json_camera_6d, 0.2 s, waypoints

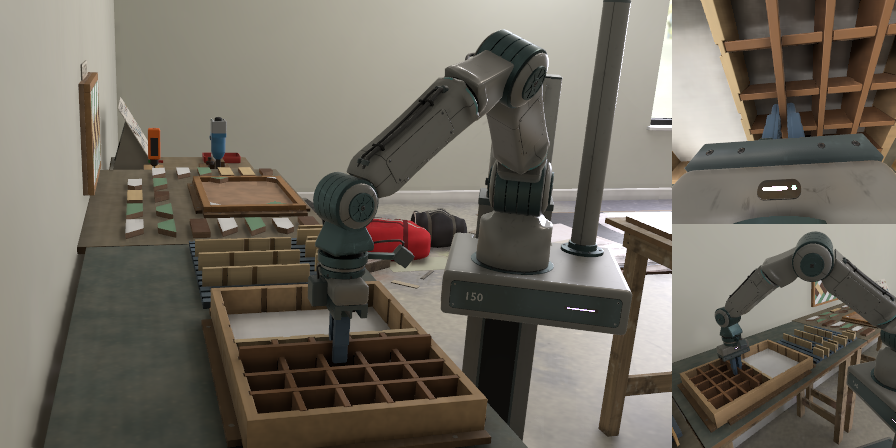R 3 183 1057, -5 96 27, 25 27 -93, 9. Base. Camera 502, 5 -96 -26
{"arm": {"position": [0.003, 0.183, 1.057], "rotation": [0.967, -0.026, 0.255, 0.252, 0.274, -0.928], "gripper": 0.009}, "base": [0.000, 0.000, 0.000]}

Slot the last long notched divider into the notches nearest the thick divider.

{"arm": {"position": [0.002, 0.195, 1.060], "rotation": [0.967, -0.025, 0.255, 0.252, 0.274, -0.928], "gripper": 0.000}, "base": [0.000, 0.000, 0.000]}
